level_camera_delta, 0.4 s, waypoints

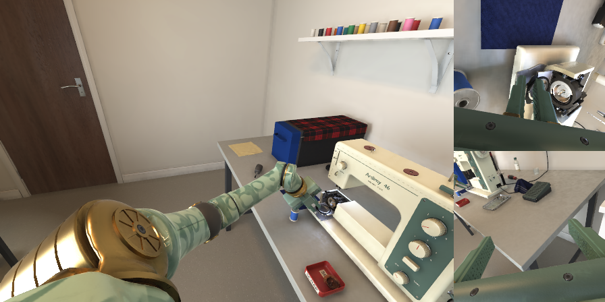R 378 397 -404, 45 26 85, 88 0 -47, 106. L 313 509 556, 65 74 15, 73 -67 15, 12. Base. Head 63 27. Camera 554, 0 46 89, 100 0 0

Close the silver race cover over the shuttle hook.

R500500500 L505501501500500500501 B500500500
